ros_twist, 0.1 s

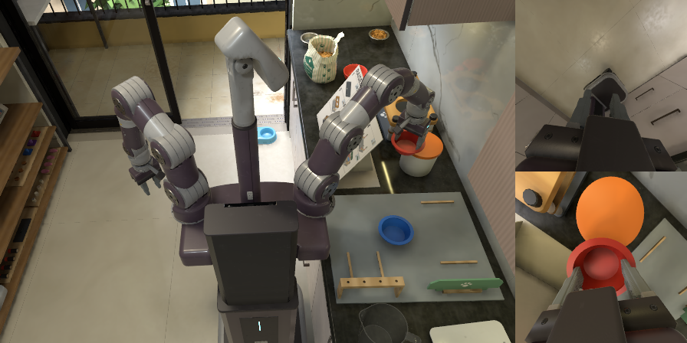R 331 -563 193, 9 -9 -99, -68 -74 0, 71. L 242 366 110, 0 0 -100, 64 -77 0, 36. Base. Camera -669 -29 1260, 64 1 -77, -3 -100 -4

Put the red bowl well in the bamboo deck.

right_twist: {linear: {x: 0.007, y: 0.000, z: -0.002}, angular: {x: 0.00, y: 0.00, z: 0.00}}
right_gripper: {position: 0.078}
left_twist: {linear: {x: 0.006, y: 0.000, z: -0.002}, angular: {x: 0.00, y: 0.00, z: 0.00}}
left_gripper: {position: 0.036}
cmd_vel: {linear: {x: 0.035, y: 0.000}, angular: {z: 0.00}}
